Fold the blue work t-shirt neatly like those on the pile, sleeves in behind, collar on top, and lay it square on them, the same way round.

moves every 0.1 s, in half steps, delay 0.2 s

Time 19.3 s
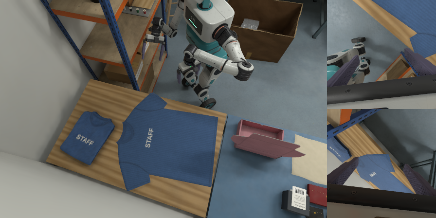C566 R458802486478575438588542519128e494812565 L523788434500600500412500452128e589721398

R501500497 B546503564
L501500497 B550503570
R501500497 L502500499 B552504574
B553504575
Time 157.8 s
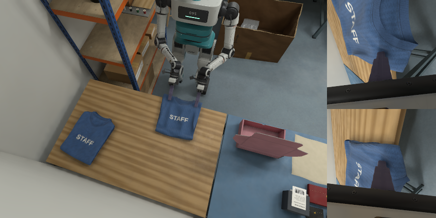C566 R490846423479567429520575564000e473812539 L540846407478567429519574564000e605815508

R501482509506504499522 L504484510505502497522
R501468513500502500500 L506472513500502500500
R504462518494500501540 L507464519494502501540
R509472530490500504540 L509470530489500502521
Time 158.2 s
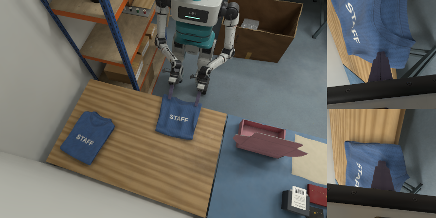C566 R490843424478568430521573565000e474812538 L540844408478568431521573565010e606815508

R513486539489502505540e495514541 L512484538488500503520
R515504547484500505524e493516554 L514504545486500504500
R515522547483500506521e495518564 L516522549483500506516
R514538541483500506500e498514560 L514538541483498506500
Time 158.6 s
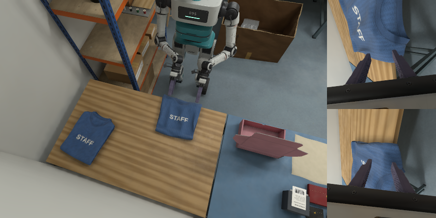C566 R492838432476562425519579559060e473815545 L543838415476562425520578559060e611816514

R511544529483500506508e501510551 L509546530483500506508
R504550514486500504500e502506534 L504550514486500504500
R501550502490500504500e503504517 L501548502490500504500
R499530498 L499530498
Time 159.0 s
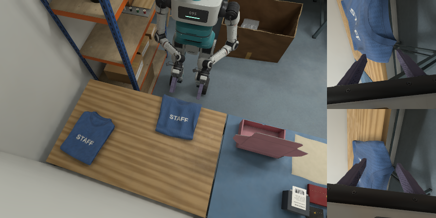C566 R494847440474551418515586548084e472818558 L545847424474551418516586549084e616817530

R500510500
hold
hold
R494508483499500498500e511500495 L496506482498500501500
R490512466e523500488 L489512464496500500500
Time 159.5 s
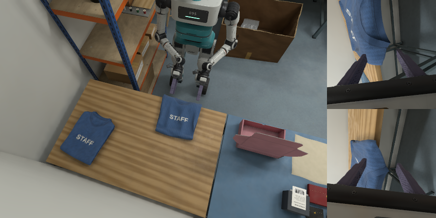C566 R494852440473548416514588545084e473818560 L545852424473548417515588546084e615818534

R487510456 L485510453
R485504453 L484504451
R486496455 L484496456
R488490462500500500492 L488490462500500500492
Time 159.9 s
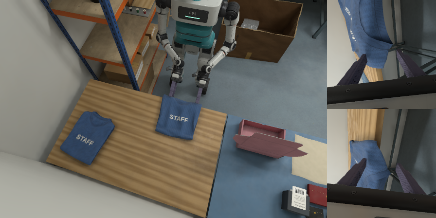C566 R493854433473547416515588545084e476818557 L543854417473546416515589544084e612818529

R491484475 L492484476
R495480489500500500478 L496480490502500499490
R499476498 L499476498
R500476504500500500483 L502478503
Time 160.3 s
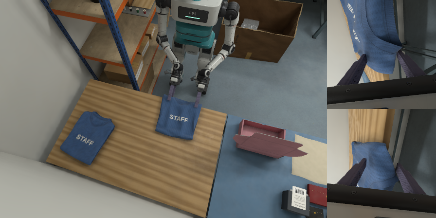C566 R490852425473547416515588545084e477816550 L540852409473546416515589544084e609818522

R501480506 L500480504498500501474
R501486506500500500488e491500501 L500484504500500500462
R500494504 L503492505
R502500503500500500488 L503500505500500500490
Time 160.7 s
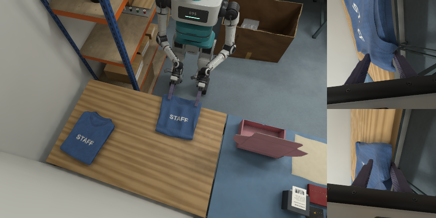C566 R490847425473547416515588545048e476817550 L540847409473547416515588544053e610817521

R503506505 L501506506498500501490
R503510508500500500490 L501510506500500500490
R501512506 L501514506500500500490
R503512505500500500493 L501512506500500500490
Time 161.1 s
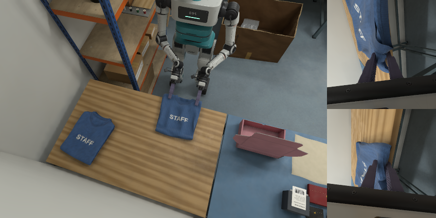C566 R490847426473547416515588545024e475817550 L541847410473547416515589544026e611817521

R502508503500500500493 L502508503
R501512506 L502506503500500500492
L501506502500500500492
L500504500503500501492
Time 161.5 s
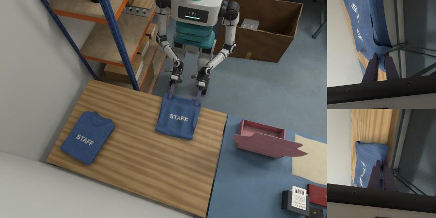C566 R491848427473547416515588544007e476817552 L541849411473547416515589544016e611818523

L500502500
L501504502502500499495
L501504502502500499495
L501504502502500499495
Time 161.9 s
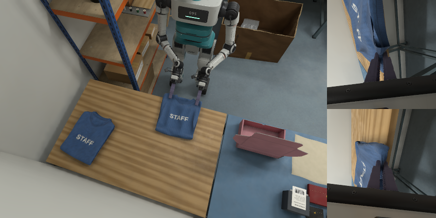C566 R491848427473546415515589544008e476817552 L541849411473547416514588544009e611818523

hold
hold
hold
hold
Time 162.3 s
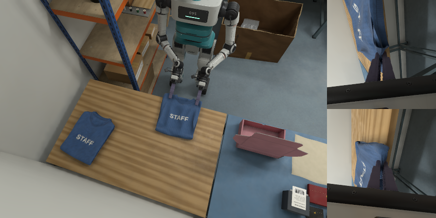C566 R491848428473546415515589544008e476817552 L541848411473546415514589544006e611818523

hold
R499500503503500501500 L501502502502500499500
R498490501 L501490502
R499480498500500500500 L500480500
R498468497 L500470496499500498500
R497464492498500501500 L497464492496500500500
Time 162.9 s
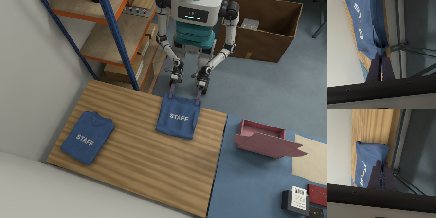C566 R491847428473546416514589544007e476817552 L541847412473546416514589544005e611818523

R495460489e493494485 L495460489
R496458486498500501500e492494484 L495458484497500502500
R492458484497500502500e494494483 L494458483
R493460481e496494482 L495460480
